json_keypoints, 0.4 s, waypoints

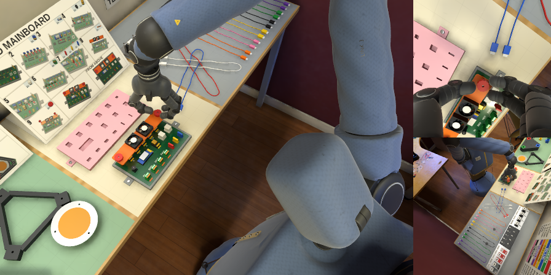R 627 39 808, -1 -1 -100, -63 -78 1, 23, tips 0 -23 158, 15 22 161, -15 22 160. Base. Camera 72 258 1618, 41 -31 -85, -57 -82 3
{"arm": {"points": [627.9, 40.1, 928.0, 640.4, 55.8, 807.7, 613.4, 22.8, 808.2], "thumb": [0.0, -23.3, 158.5], "index": [15.2, 22.0, 160.6], "middle": [-15.2, 21.8, 160.3]}, "base": [0.0, 0.0, 0.000]}

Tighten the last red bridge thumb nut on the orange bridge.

{"arm": {"points": [626.5, 39.8, 928.1, 622.9, 61.5, 808.1, 628.9, 18.8, 808.0], "thumb": [0.0, -23.2, 158.4], "index": [15.2, 21.3, 160.6], "middle": [-15.2, 21.4, 160.2]}}
